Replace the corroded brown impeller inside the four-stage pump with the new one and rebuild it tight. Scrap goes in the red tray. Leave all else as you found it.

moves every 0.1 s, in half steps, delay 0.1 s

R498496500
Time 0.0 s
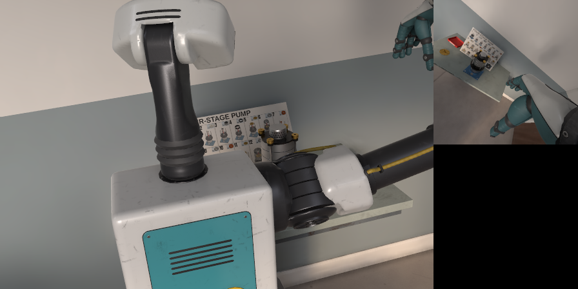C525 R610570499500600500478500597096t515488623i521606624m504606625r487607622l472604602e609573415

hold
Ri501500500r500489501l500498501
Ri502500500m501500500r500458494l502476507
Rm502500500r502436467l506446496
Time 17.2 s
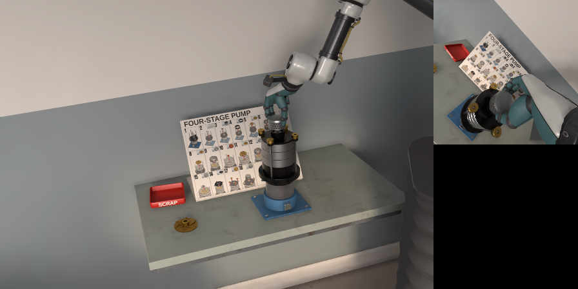C525 R542636586500600500452500588046t515516624i524577625m505576625r490542556l478541551e608526563

R503496496
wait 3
R502484498
R502472498
R503464496
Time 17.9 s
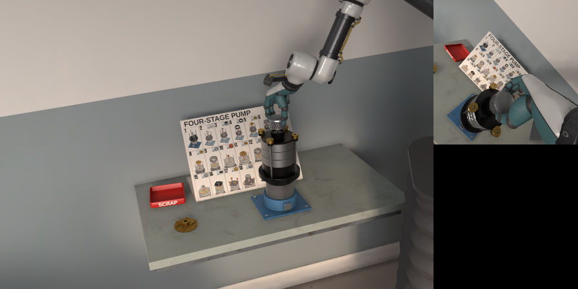C525 R543634586500600500452500588046t515516624i524577625m505576625r490542556l478541551e610525564

R503468496
R501476496
hold
hold
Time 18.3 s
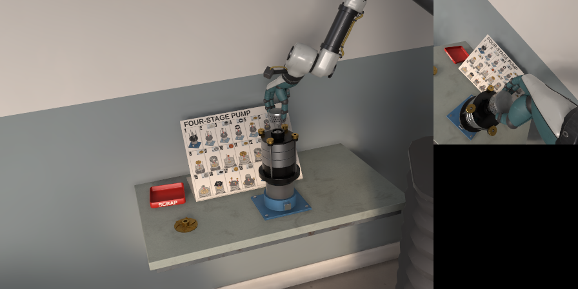C525 R543630586500600500452500588046t515516624i524577625m505576625r490542556l478541551e611522563

hold
hold
R502496498
R504496499
R506496503500498500500
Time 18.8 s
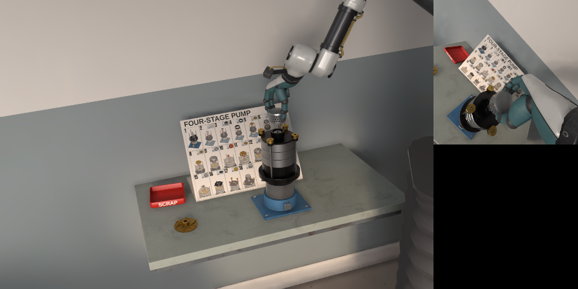C525 R543630586500600500452500588046t515516624i524577625m505576625r490542556l478541551e612522563

R509496506t508551478i496471492r500501500
R512496511
R516496513500498500500
R519498516
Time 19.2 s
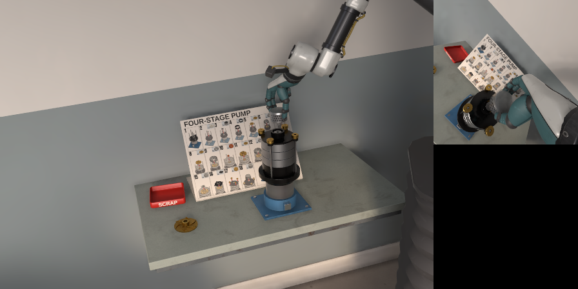C525 R545630589500600500451500587046t518515625i523578625m505575625r490543556l478541551e615523566

R523498519500498500500
R526500521500496500500t502551478m501476491
R528500524502496500500
R532502525502496500500
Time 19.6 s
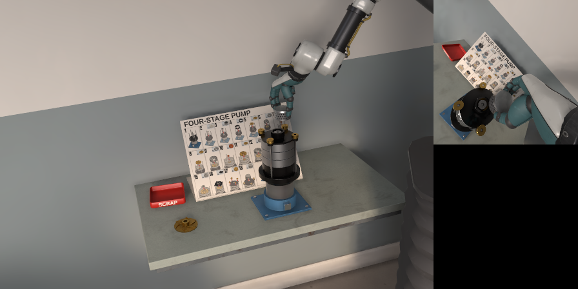C525 R549630593500600500449500586046t518515625i523578625m505575625r490543556l478541551e623527571

R534504525502496500500
R538508524500496500500
R540510524502496500500
R541512522502496500500
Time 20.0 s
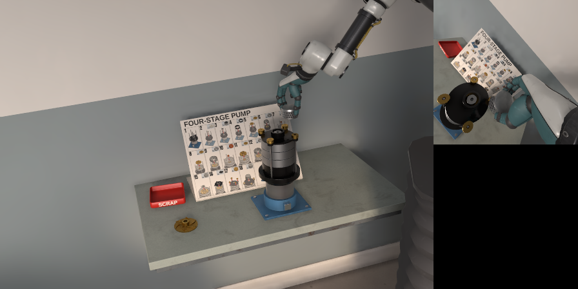C525 R556632599500600501447499585046t517515624i523578625m506576625r490543556l478541551e635534578

R542516522502494500500t502551479i498471492
R543518521
R544522517502494502500
R542526512502494502500
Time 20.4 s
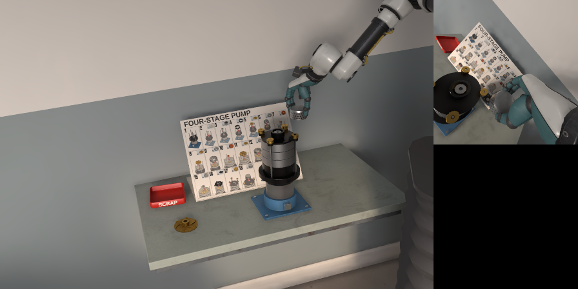C525 R565637603499600502444498583046t515516624i524577625m506576625r490543556l478541551e649546582

R543530508502494500500
R542532504502494500500
R539534499
R536536495500496500500
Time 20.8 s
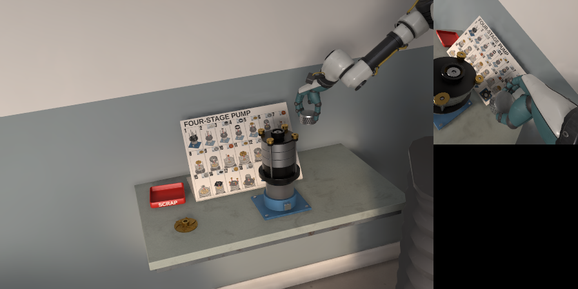C525 R573643605499600502441497581046t514516624i524577625m506576625r490543556l478541551e663562583

R534538490502496500500
R531540486502494500500
R528540481e551604467
R525540476500496500500e544600462
